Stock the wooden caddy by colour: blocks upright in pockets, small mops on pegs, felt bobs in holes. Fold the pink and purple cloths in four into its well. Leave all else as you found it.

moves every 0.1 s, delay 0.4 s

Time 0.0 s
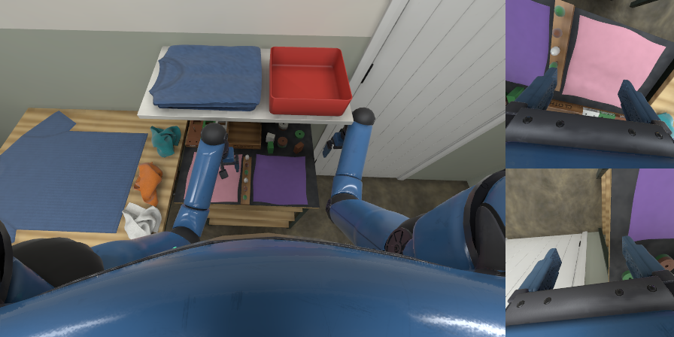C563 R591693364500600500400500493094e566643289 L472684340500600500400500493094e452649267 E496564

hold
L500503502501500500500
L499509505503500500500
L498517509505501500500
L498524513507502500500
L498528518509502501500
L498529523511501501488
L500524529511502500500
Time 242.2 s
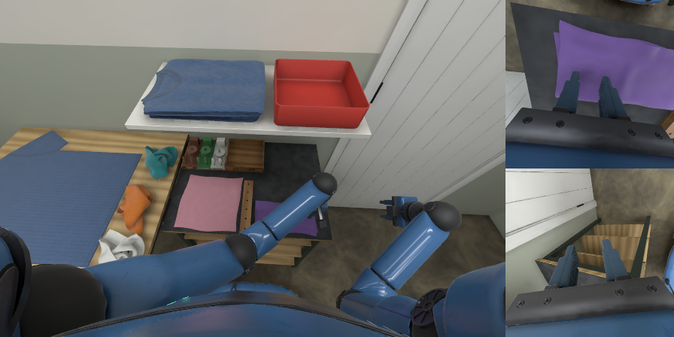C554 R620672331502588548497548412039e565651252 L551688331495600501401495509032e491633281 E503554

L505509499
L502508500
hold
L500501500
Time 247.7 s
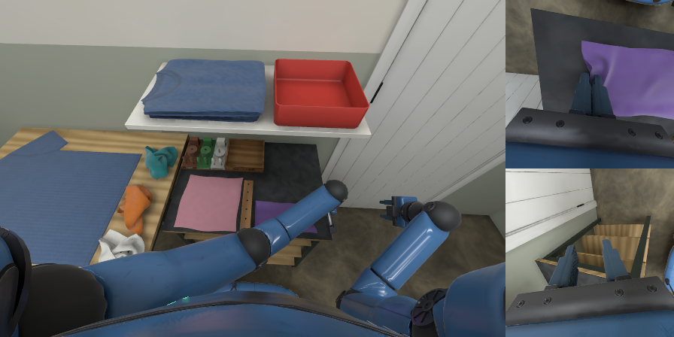C554 R620671329503588548495548412039e564651252 L559695329492600502401492509006e498627284 E503554

hold
hold
L498500499499500500500
L498497498
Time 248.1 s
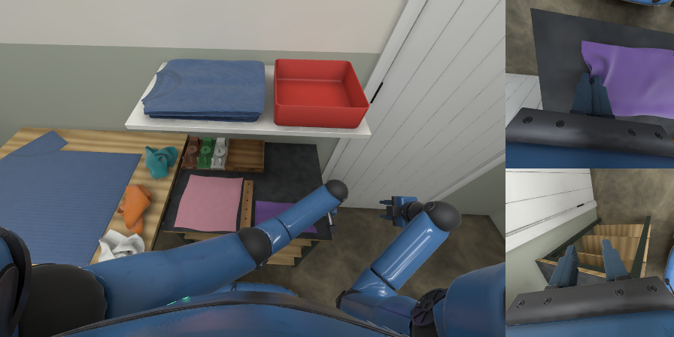C554 R619672331502588548497548412039e565651252 L559696330491600501401491508005e499627284 E503554

L497494498499500499504
L496491499
L494488500500500499504
L492487500500500499500
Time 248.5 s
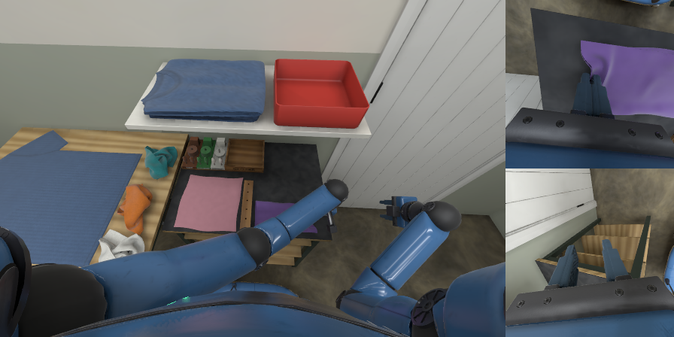C554 R619672331502588548497548412039e565651252 L558695330491600501401491508004e499627284 E503554

L490487500499500499500
L490488501499500498500
L490488501
L490488501500500499500
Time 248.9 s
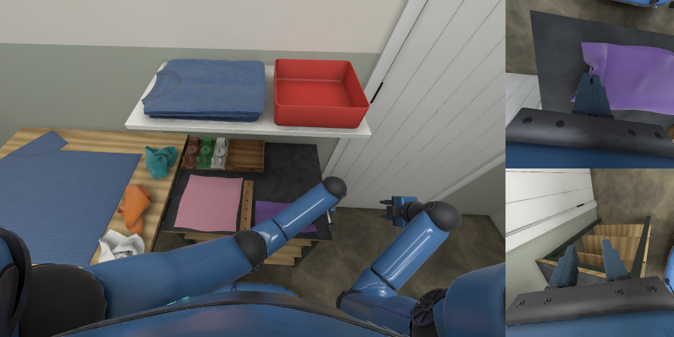C554 R619672331502588548497548412039e565651252 L556691329493600500401493508003e496630282 E503554

L490489501500500499500
L489489501500500499500
L488489501500500499500
L488489501501500498500
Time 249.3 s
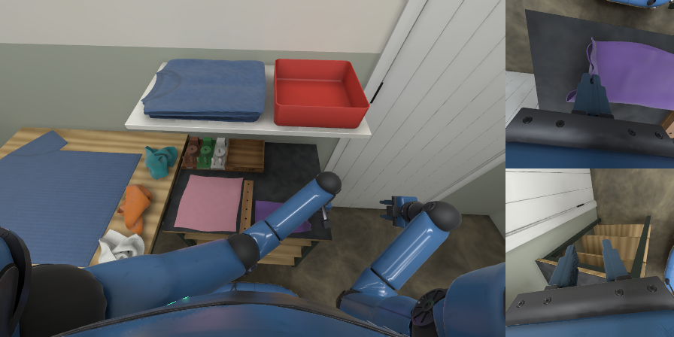C554 R619672331502588548497548412039e565651252 L551685330496600500400496508003e491634281 E503554

L489490501
L489490500501500499500
L488490501501500498500
L487491501
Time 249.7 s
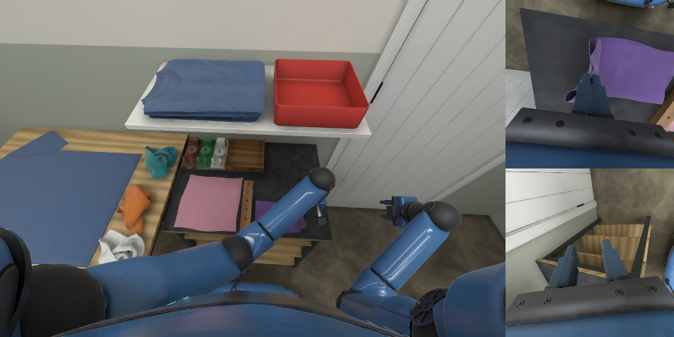C554 R619672331502588548497548412039e565651252 L547680330498600500400498508003e488636280 E503554

L487491501500499497500
L488492501500500496500
L489493501501500497500
L490493501501500497500
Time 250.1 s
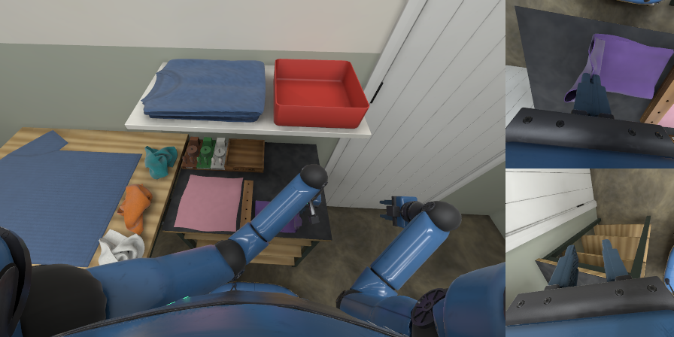C554 R619672331502588548497548412039e565651252 L542676330501600502400501508003e484638279 E503554

L492495500
L494497501500500498500
hold
L499499500
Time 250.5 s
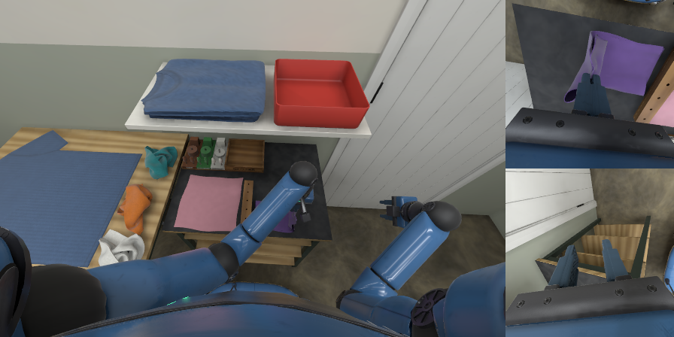C554 R619672331502588548497548412039e565651252 L537673331506600503400506508003e479641277 E503554

hold
hold
hold
hold
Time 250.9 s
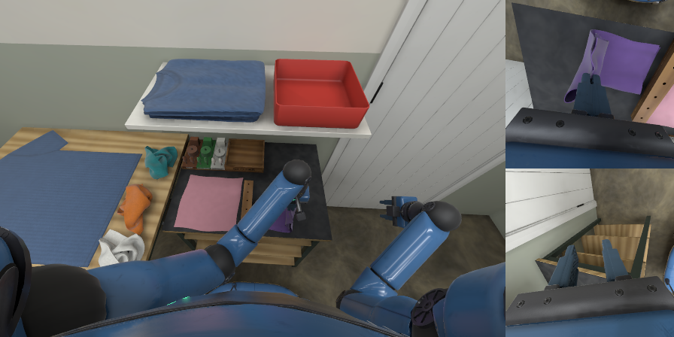C554 R619672331502588548497548412039e565651252 L534671331508600503401508508003e477642277 E503554

hold
L498500500500500499500
L495500500500500498500
L492500500500500497500
L490500501500500496500
L488501501499500496500
L487502501499500495500
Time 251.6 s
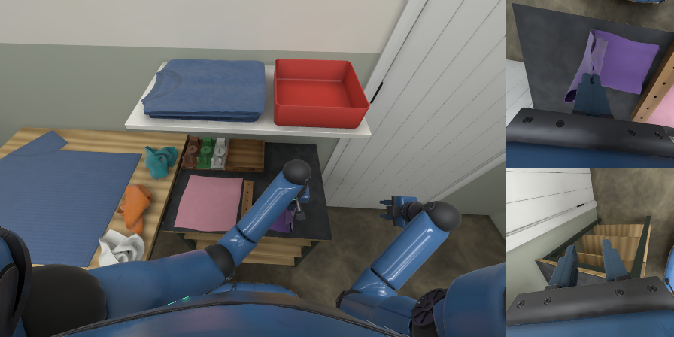C554 R619672331502588548497548412039e565651252 L534671331509600503401508508003e477642277 E503554

L487503501499500495500
L488505501499500495500
L489506501499500494500
L489507501499500494500
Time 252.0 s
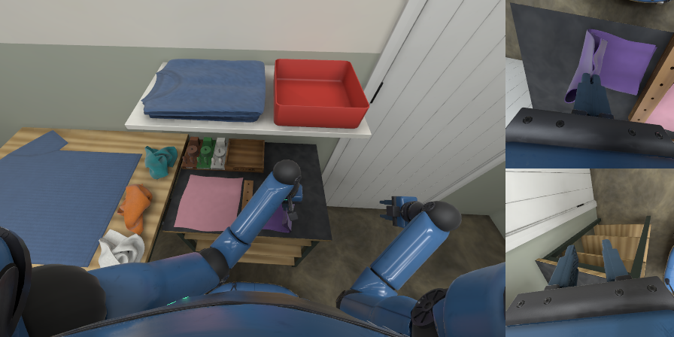C554 R619672331502588548497548412039e565651252 L529672331515599502401515508003e471645274 E503554

L488507501498500495500
L489507501498500495500
L489508501499500494500
L490509501499500495500
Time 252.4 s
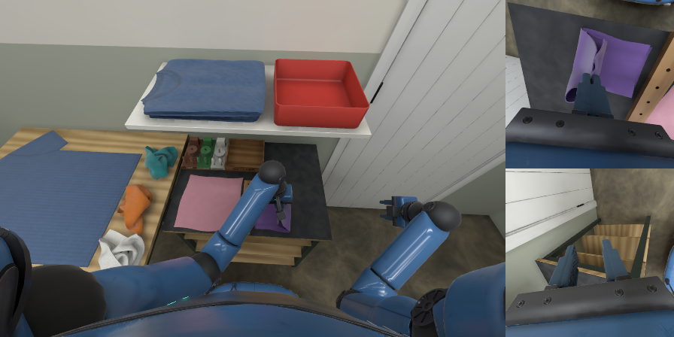C554 R619672331502588548497548412039e565651252 L525674332522597501403522508003e466647272 E503554

L490509500499501495500
L490509500499501495500
L490509501499500495500
L490509501499500495500
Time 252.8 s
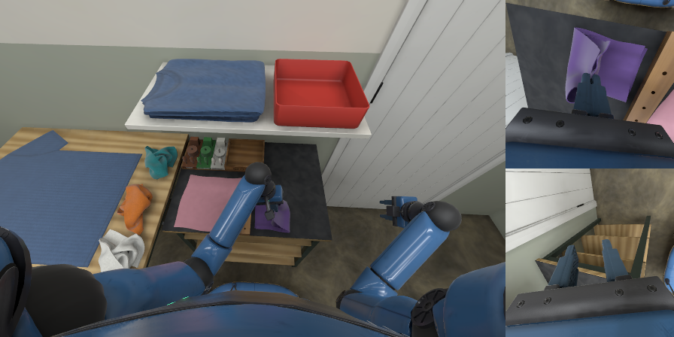C554 R619672331502588548497548412039e565651252 L520677332531595499405531507003e461648269 E503554

L490509501499500494500
L490509500500500494500
L490509500500500495500
L491509501500500495500
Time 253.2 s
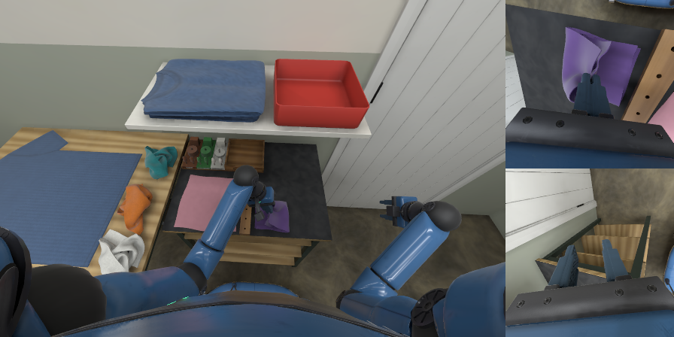C554 R619672331502588548497548412039e565651252 L515682332538592497408539507002e457650266 E503554

L491509501499500494500
L491509501499500494500
L491508501500499495500
L492507500500499496500
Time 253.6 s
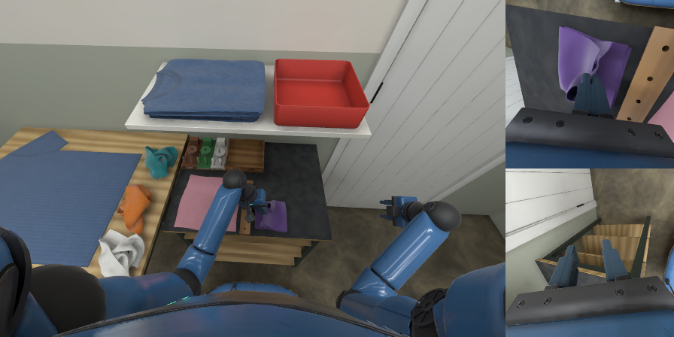C554 R619672331502588548497548412039e565651252 L511685333545589496411545507002e454651263 E503554

L494506500500500496500
L496504500
L498502500500500499500
hold
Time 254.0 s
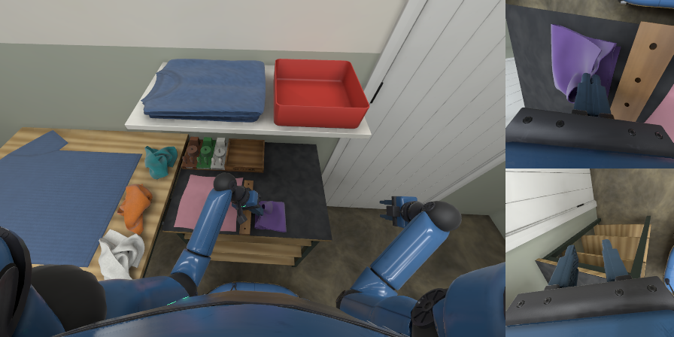C554 R619672331502588548497548412039e565651252 L507690333553584496416554506002e451651260 E503554

hold
hold
L500500500500500500515
L500500500500500500512
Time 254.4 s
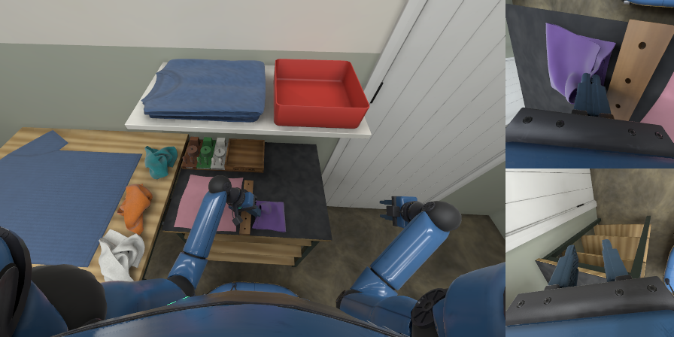C554 R619672331502588548497548412039e565651252 L505691333556583496417556506002e451651259 E503554

hold
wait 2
L500499500500500500497
L500499500500500500493
hold
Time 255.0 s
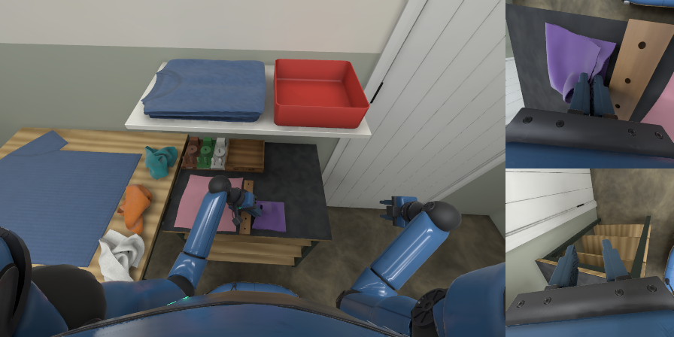C554 R619672331502588548497548412039e565651252 L505691333556583496417556506016e451651259 E503554

L500500500500500500509
hold
hold
hold
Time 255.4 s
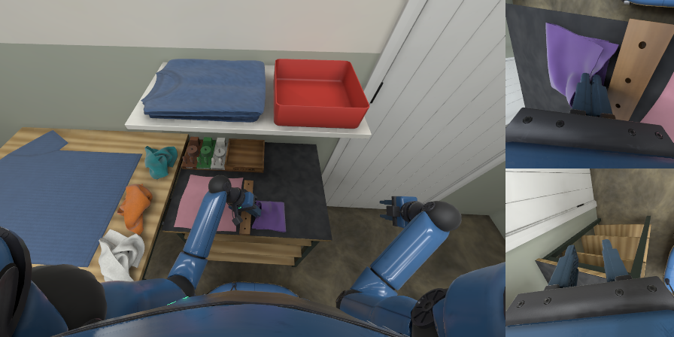C554 R619672331502588548497548412039e565651252 L505691333556583496417556506005e451651259 E503554

hold
hold
hold
L498497500
L495494500500500500503
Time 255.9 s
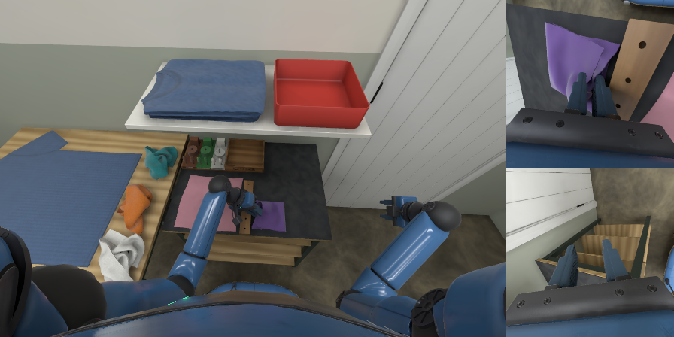C554 R619672331502588548497548412039e565651252 L505691333556583496417556506014e451651259 E503554

L495493500
L495493500
L495492500500500501500
L495491500500500503503
L495488501500500506500
L496486500500501508503
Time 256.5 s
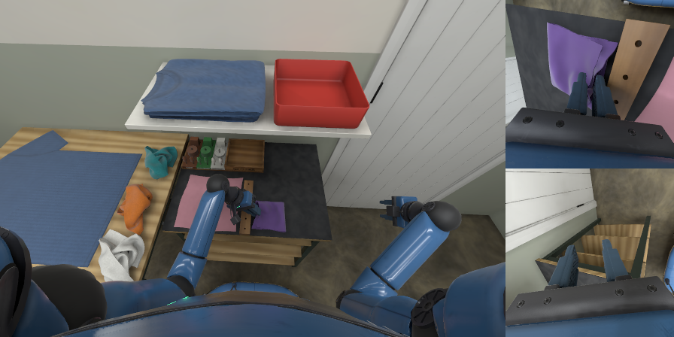C554 R619672331502588548497548412039e565651252 L504689333556583496417556506017e450651259 E503554

L504487500501501509500
L512489499501500510503
L517492498501500510500
L519493498501500510503
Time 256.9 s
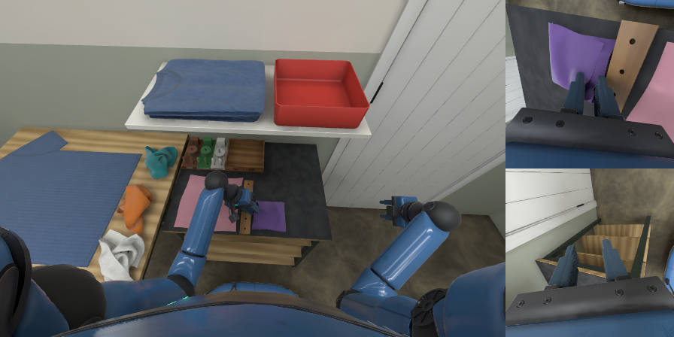C554 R619672331502588548497548412039e565651252 L501684333551586496414551506023e451651261 E503554

L519495498500500510500
L519495499501500509503
L519498498501500509500
L520500498501500510503
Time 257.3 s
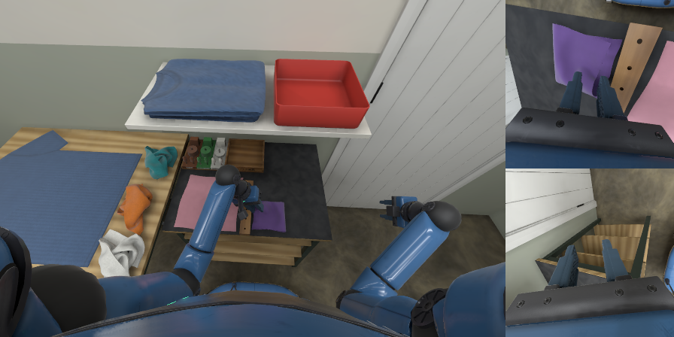C554 R620672331502588548497548412039e565651252 L507680333537593497408537507029e456650265 E503554

L520503499501500510500
L519505500501500510500
L519505499501500510500
L519505499501500510504
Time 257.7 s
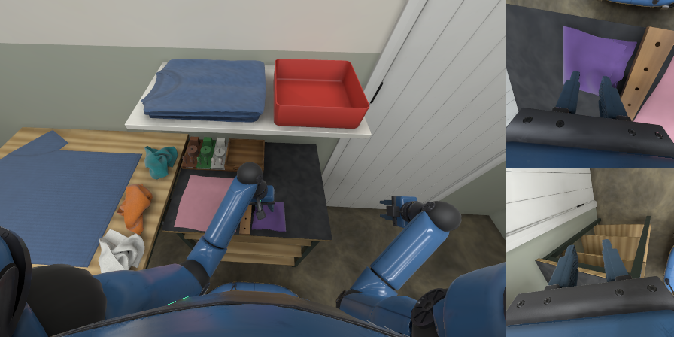C554 R619672331502588548497548412039e565651252 L514679332525597498403525508032e460649269 E503554

L517505500501500509500
L515504500500500508500
L512503500500500506500
L508501499501500504500
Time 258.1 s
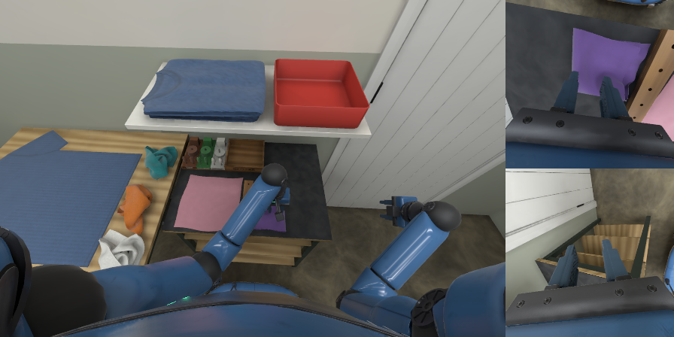C554 R619672331502588548497548412039e565651252 L523681332509600499401509508035e469646274 E503554

L504500500
hold
L500500500500500500500
hold
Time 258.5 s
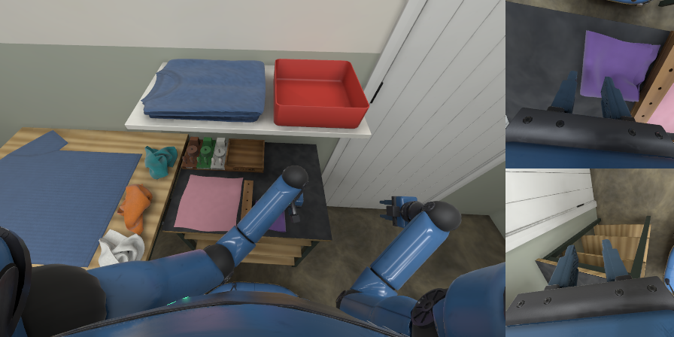C554 R619672331502588548497548412039e565651252 L529683332497600499400497508039e477642277 E503554

hold
L499503500
L499506500
L499509499500499500500
L498511499
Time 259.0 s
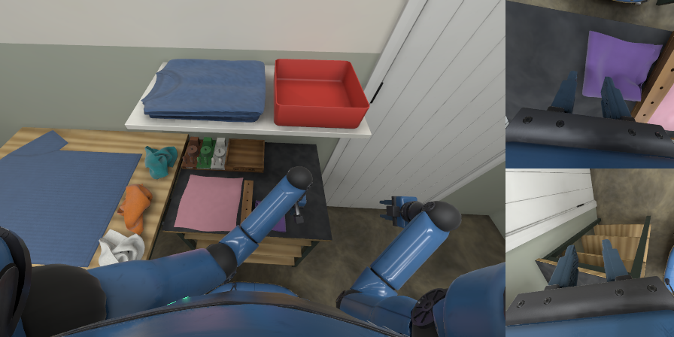C554 R619672331502588548497548412039e565651252 L531683332495600500400495508039e478641277 E503554

L498511499500499499500
L498511499500498499497
L499511500
L499510500500499500500
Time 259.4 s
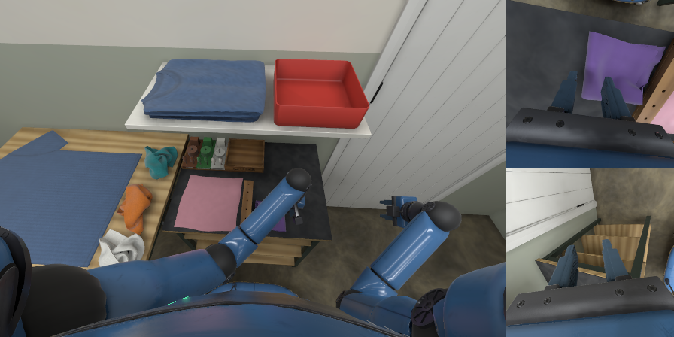C554 R619672331502588548497548412039e565651252 L530686332495600500400495507039e477642277 E503554

L499509499
L499508499
L500506499
L500504500
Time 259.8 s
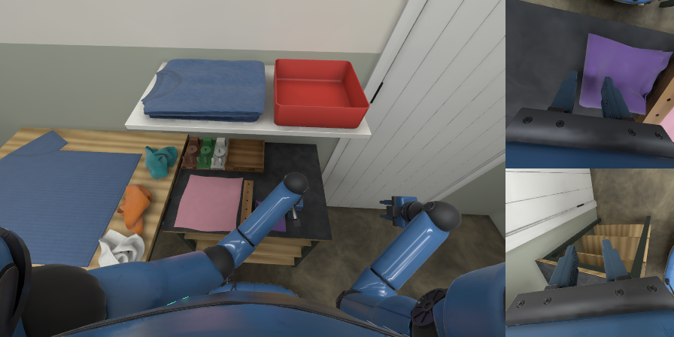C554 R619672331502588548497548412039e565651252 L530691332496600500400496505039e476643276 E503554

L500503500
L500503500500499500500
L500503500
L500503500
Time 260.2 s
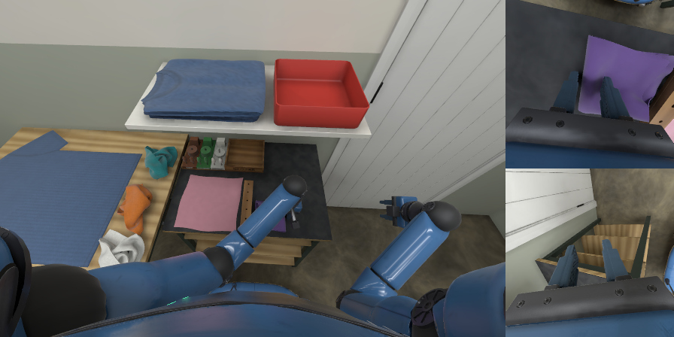C554 R619672331502588548497548412039e565651252 L529694332496600500400496505036e476643275 E503554

hold
hold
hold
L499500500500500500494
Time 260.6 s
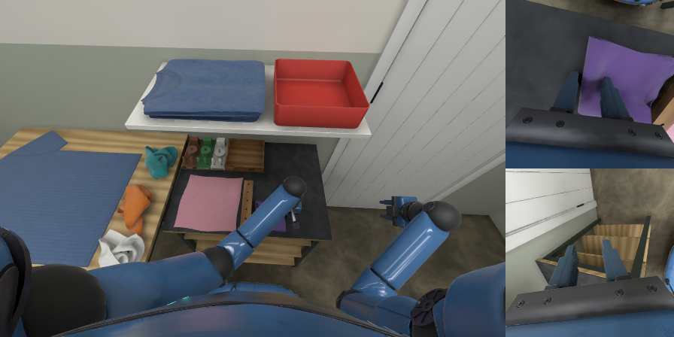C554 R619672331502588548497548412039e565651252 L529696332496600500400496504036e475643275 E503554

hold
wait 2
L499500500500500500495
L498500500
L497500500500500499494
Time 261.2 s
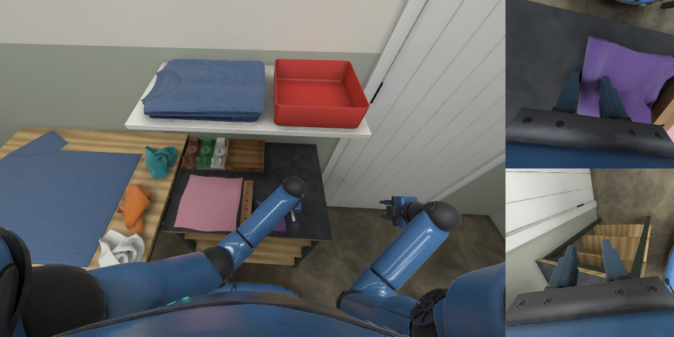C554 R619672331502588548497548412039e565651252 L529696332496600500400496504030e475643275 E503554

L497500500
L497500500500500500495
L497500500
L497500500
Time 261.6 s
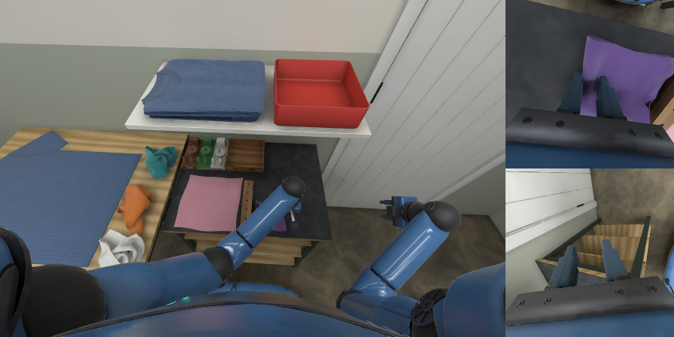C554 R619672331502588548497548412039e565651252 L529696332496600500400496504019e475643275 E503554

L497500500
L497500500
hold
hold
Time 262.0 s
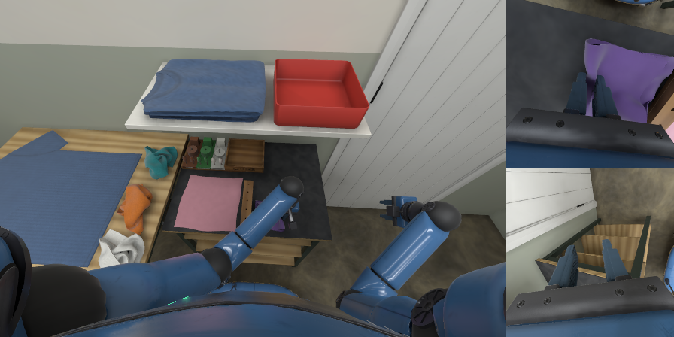C554 R619672331502588548497548412039e565651252 L527696332496600500400496504015e474644275 E503554

hold
L499500500500500500495
L498500500
hold
L498501500500500500497
L499501500
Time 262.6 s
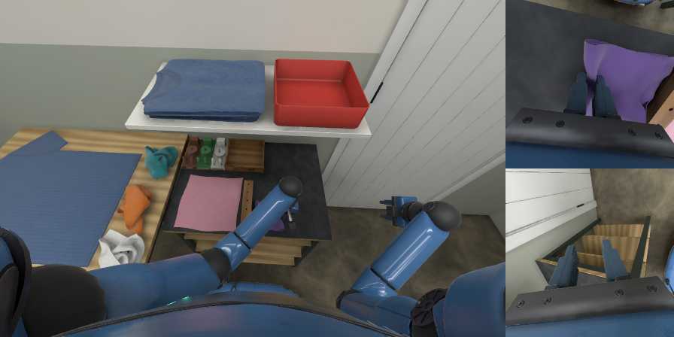C554 R619672331502588548497548412039e565651252 L527696332496600500400496504015e474644275 E503554

L499501500500500501497
hold
L499501500500500500500
hold
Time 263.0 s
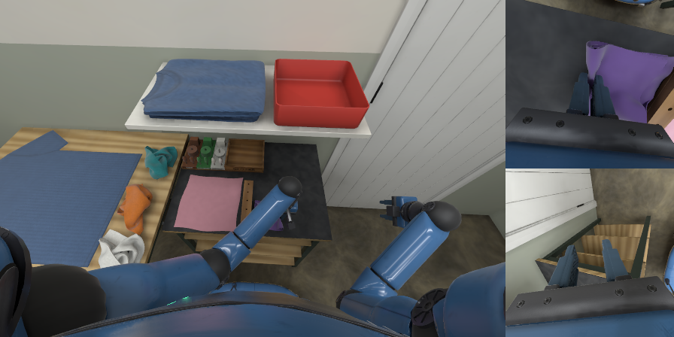C554 R619672331502588548497548412039e565651252 L526696332496600500400496504010e473644274 E503554

hold
hold
hold
hold
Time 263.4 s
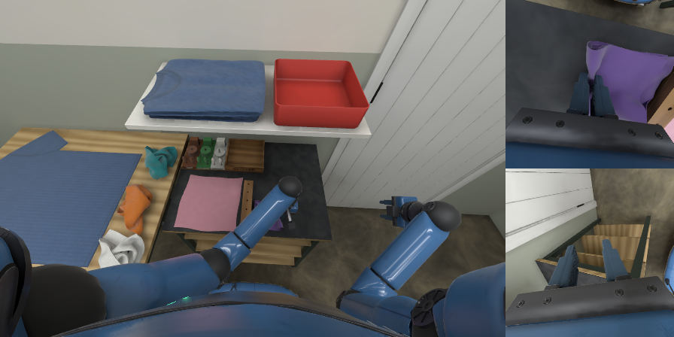C554 R619672331502588548497548412039e565651252 L526696332496600500400496504010e473644275 E503554

L499497500
L498493500500500499500
L497488500500500498497
L496484500500500498500
L495482500500500497500
L494481501500500495500
L493480501499499493500
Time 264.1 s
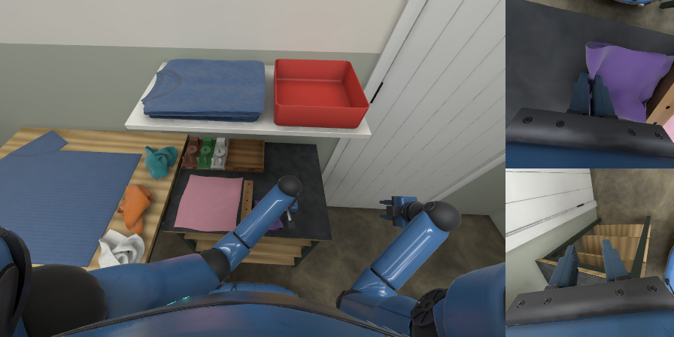C554 R619672331502588548497548412039e565651252 L526694332497600500400497504010e473644274 E503554

L492480502499499493500
L491481502500499492500
L492481502500498492500
L492481502500496492500
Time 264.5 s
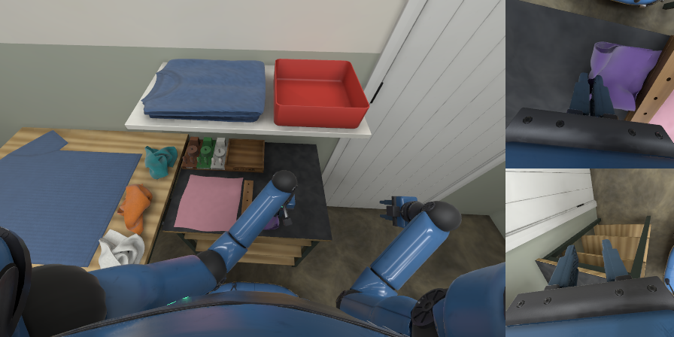C554 R619672331502588548497548412039e565651252 L524687332502600500400502504009e470645274 E503554

L492481503500493491500
L493481504501490490500
L493481505501489490500
L493483505501488490500
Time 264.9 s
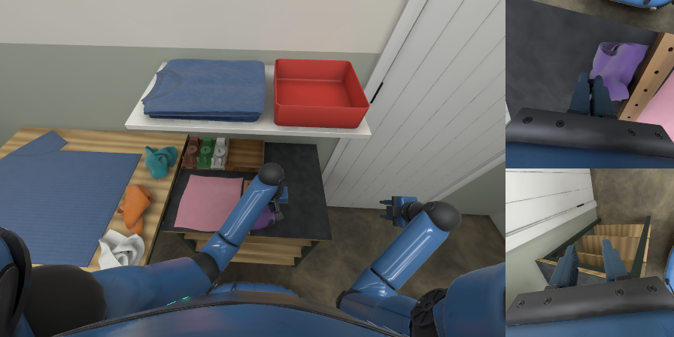C554 R619672331502588548497548412039e565651252 L520677333516599500401516501009e465647272 E503554

L493483506501487490500
L494485507502487491500
L495489508502486493500
L496492509503485494500
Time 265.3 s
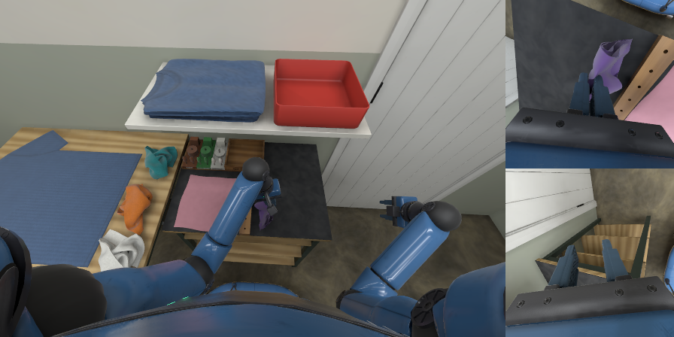C554 R619672331502588548497548412039e565651252 L517670334528596504405528488009e462648271 E503554

L496493510503485494500
L497493510503486494500
L496493510503486494500
L496494509503486495500
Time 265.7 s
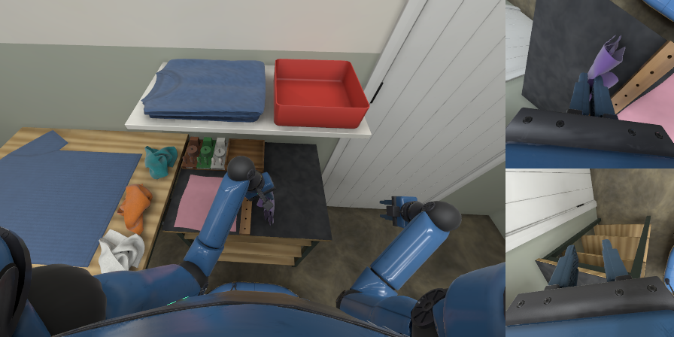C554 R619672331502588548497548412039e565651252 L514663338540591515415542468009e458649267 E503554

L497495508503488495500
L498495507503491496500
L498497505502493497500
hold
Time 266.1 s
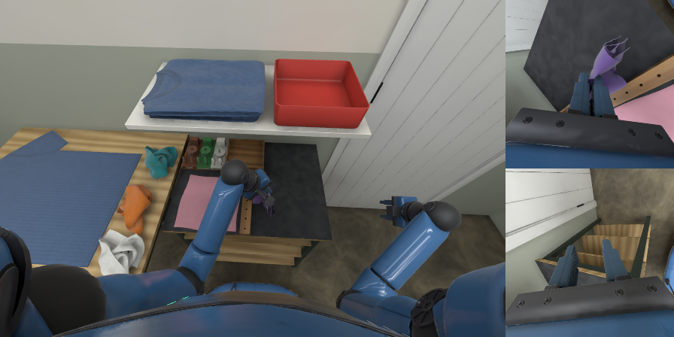C554 R619672331502588548497548412039e565651252 L512660342543587527426550455009e456650265 E503554

hold
L500499500
hold
hold
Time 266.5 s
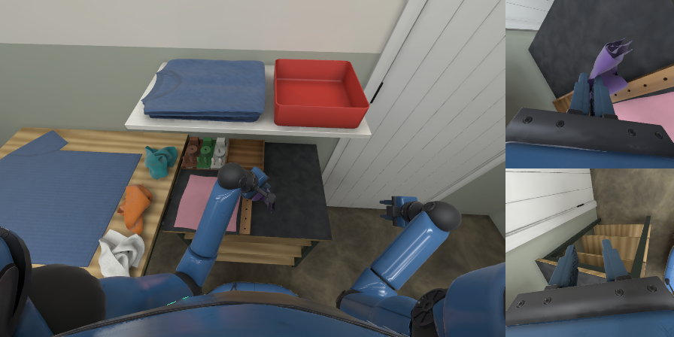C554 R619672331502588548497548412039e565651252 L511659345543583536437556446009e455651262 E503554

hold
hold
hold
hold
